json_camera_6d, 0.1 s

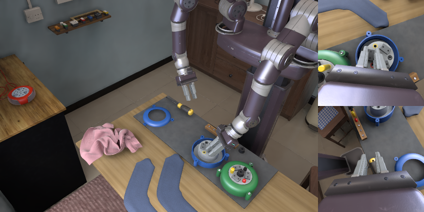R 165 -44 1320, 28 95 12, -89 31 -34, 27. L 229 197 1136, -60 67 44, -20 -65 73, 20. Base. Camera 976, 0 -75 -67
{"right": {"position": [0.165, -0.044, 1.320], "rotation": [0.357, 0.012, -0.934, -0.890, 0.307, -0.336], "gripper": 0.027}, "left": {"position": [0.229, 0.197, 1.136], "rotation": [-0.778, -0.351, -0.521, -0.195, -0.653, 0.732], "gripper": 0.020}, "base": [0.000, 0.000, 0.000]}

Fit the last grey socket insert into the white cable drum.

{"right": {"position": [0.165, -0.044, 1.320], "rotation": [0.357, 0.012, -0.934, -0.890, 0.307, -0.336], "gripper": 0.027}, "left": {"position": [0.229, 0.197, 1.137], "rotation": [-0.778, -0.350, -0.521, -0.196, -0.653, 0.732], "gripper": 0.012}, "base": [0.000, 0.000, 0.000]}
